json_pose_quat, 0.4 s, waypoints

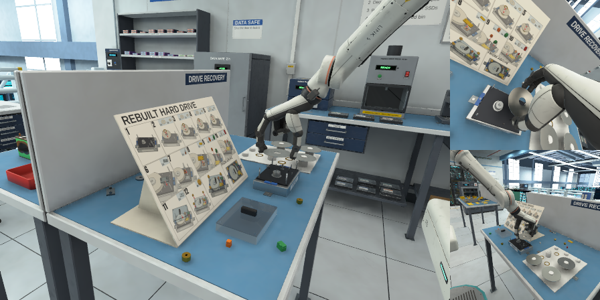R 576 -270 98, 0 -1 -100, 99 -11 0, 87, tips 21 12 177, 34 120 178, 8 120 178, -14 59 81, -31 59 74. Base. Camera 340 571 369, 44 -85 -31, -88 -47 4
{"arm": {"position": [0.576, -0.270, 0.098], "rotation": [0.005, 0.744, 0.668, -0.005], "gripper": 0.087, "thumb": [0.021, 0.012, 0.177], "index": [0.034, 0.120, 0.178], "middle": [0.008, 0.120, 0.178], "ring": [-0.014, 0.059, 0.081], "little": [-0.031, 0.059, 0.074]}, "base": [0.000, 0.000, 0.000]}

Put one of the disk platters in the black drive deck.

{"arm": {"position": [0.555, -0.219, 0.072], "rotation": [0.004, 0.720, 0.694, 0.000], "gripper": 0.072, "thumb": [0.022, 0.018, 0.176], "index": [0.034, 0.117, 0.178], "middle": [0.009, 0.117, 0.178], "ring": [-0.015, 0.059, 0.081], "little": [-0.030, 0.058, 0.075]}}
